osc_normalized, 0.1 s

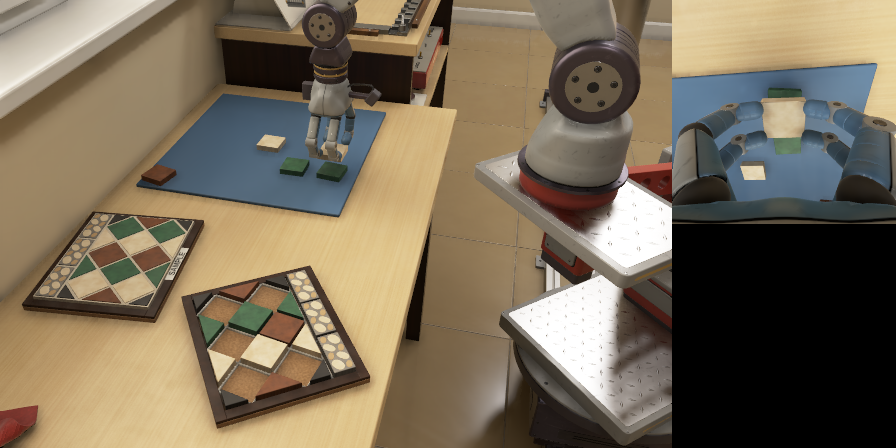R 597 -312 58, -1 0 -100, 71 71 -1, 39, tips 18 -28 130, 18 27 130, -18 27 130, -18 -27 130. Base. Camera 1085 645 670, -37 -72 -59, -89 46 0

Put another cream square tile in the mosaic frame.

[0.077, 0.091, 0.000, 0.005, -0.003, -0.009, 0.62, 0.000, 0.000, 0.000, 0.000, 0.000, 0.000, 0.000, 0.000, 0.000, 0.000, 0.000, 0.000, 0.000, 0.000, 0.000]
